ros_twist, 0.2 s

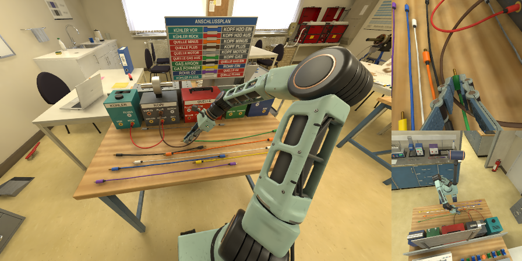R 507 91 46, 4 62 -79, 100 -6 1, 14. Base. Head -9 41. Camera 3 122 546, 74 -11 -66, -15 -99 0

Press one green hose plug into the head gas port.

twist: {linear: {x: 0.026, y: 0.029, z: 0.097}, angular: {x: -0.04, y: 0.00, z: -0.49}}
gripper: {position: 0.000}
cmd_vel: {linear: {x: 0.000, y: 0.000}, angular: {z: 0.00}}
head: {pan: 0.00, tilt: 0.00}
